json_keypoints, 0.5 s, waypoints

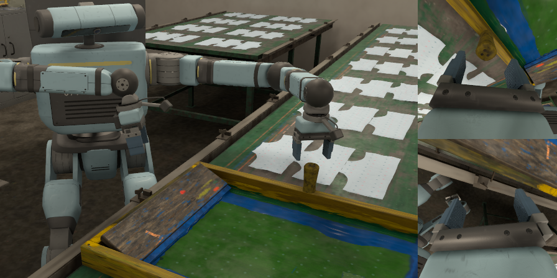R 562 122 189, 16 18 -97, 97 -19 12, 94. L 666 586 169, -1 0 -100, -7 -100 0, 76. Camera 1741 43 684, -90 21 -38, 22 97 1
{"right": {"points": [543.4, 101.1, 305.3, 506.8, 133.1, 181.6, 617.8, 111.4, 195.7]}, "left": {"points": [667.0, 586.2, 288.7, 662.8, 538.2, 168.7, 669.5, 633.9, 168.6]}}

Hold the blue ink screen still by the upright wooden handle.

{"right": {"points": [605.9, 135.3, 254.2, 590.8, 203.3, 141.1, 675.9, 127.4, 141.5]}, "left": {"points": [667.2, 586.2, 288.7, 663.7, 538.6, 168.5, 670.2, 634.4, 168.8]}}
